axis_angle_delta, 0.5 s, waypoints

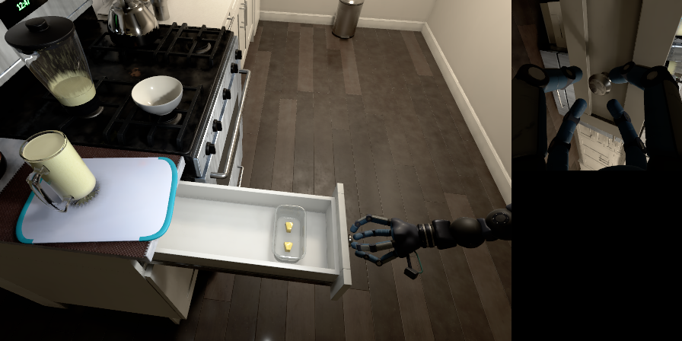R 115 328 42, 30 84 -46, 78 7 62, 49, tips 0 -34 146, 32 0 145, 0 31 145, -31 0 146. Base. Camera -148 681 774, 60 -14 -79, -21 -98 2

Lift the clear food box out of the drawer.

position: -0.5 -1.0 9.1; rotation: 0.14 0.88 -0.46 18.4; gripper: 4.4; thumb: 0.0 0.4 0.0; index: -0.1 0.1 0.2; middle: 0.0 0.0 0.2; ring: 0.1 0.0 0.1
base: 0.0 0.0 0.0
